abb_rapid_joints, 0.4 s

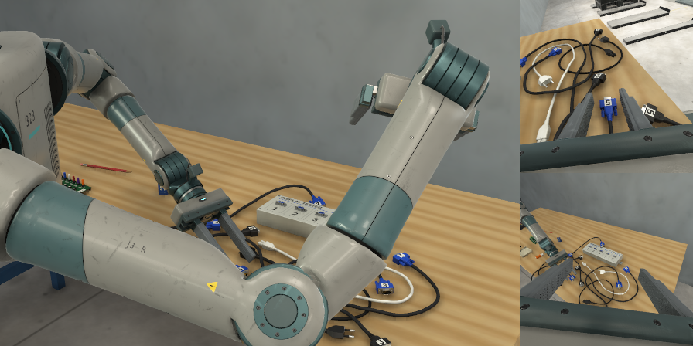R joints 67 18 -29 85 -85 90 -19, 678 -3 421, -1 86 -52, 96 -13 -23, 128. L joints -5 78 -42 127 -145 6 14, 427 276 36, 54 -64 -54, -76 -64 0, 50. Torso joints 749. Camera 412 -1025 780, 4 92 -39, 100 -5 -2
T_ROB_R: MoveAbsJ [67.5,18.4,-29.2,84.8,-85.0,90.1,-18.5], vmax, fine, tool0;
T_ROB_R: g_MoveTo 128.0;
T_ROB_L: MoveAbsJ [-5.4,77.6,-42.0,126.7,-145.4,6.1,13.8], vmax, fine, tool0;
T_ROB_L: g_MoveTo 50.0;
Set_torso [748.6];

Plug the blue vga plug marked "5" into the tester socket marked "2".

T_ROB_R: MoveAbsJ [67.5,18.4,-29.1,84.8,-84.9,90.1,-18.5], vmax, fine, tool0;
T_ROB_L: MoveAbsJ [-4.2,76.0,-44.1,124.5,-139.8,5.6,6.9], vmax, fine, tool0;
